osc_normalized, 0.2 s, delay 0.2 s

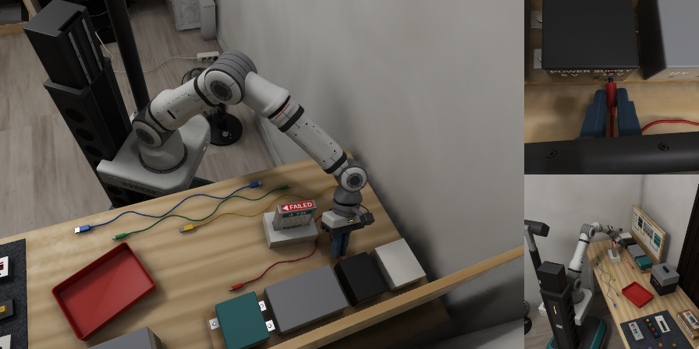R 687 -231 53, 18 -57 -81, -79 -57 23, 11. Base. Camera 499 -635 940, -7 55 -84, 96 26 9

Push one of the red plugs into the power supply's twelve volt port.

[0.015, -0.028, -0.001, -0.015, -0.007, 0.013, 1.00, 0.000, 0.000, 0.000]
